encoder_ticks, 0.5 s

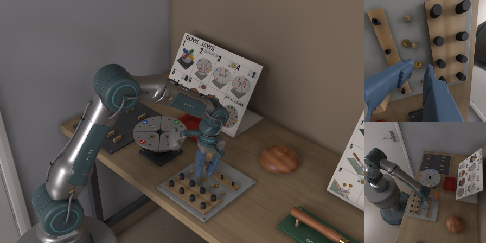R joints 56 27 100 3 62 -79, 319 -412 43, -6 16 -99, -36 92 17, 24. Torso joints 75. Base. Camera -977 -443 1202, 81 6 -59, 6 -100 -1
2688,2356,3190,2080,2752,1150,24,75,0,0,2048

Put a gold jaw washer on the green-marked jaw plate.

2645,2367,3186,1989,2759,812,24,75,0,0,2048
